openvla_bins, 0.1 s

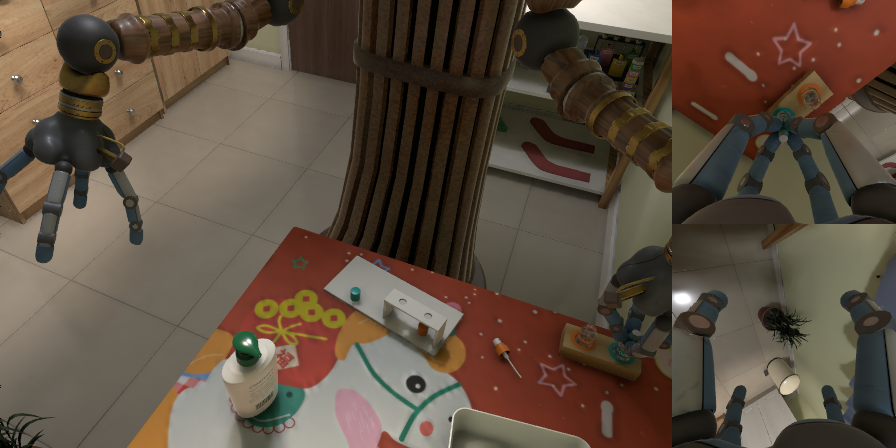R -437 -2 818, -29 91 30, -93 -19 -31, 195, tips 0 -110 179, 110 0 179, 0 109 179, -110 0 179. L 471 178 805, 0 73 69, -91 -28 30, 14, tips 0 16 179, 17 -1 178, -1 -18 178, -17 0 179. Base. Camera 762, 0 -72 -69

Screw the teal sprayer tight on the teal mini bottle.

128 128 128 128 128 128 255 128 128 128 128 128 128 128 128 128 128 128 128 128 128 128 128 155 154 1 128 128 128 128 128 128 128 128 128 128 128 128 128 128 128
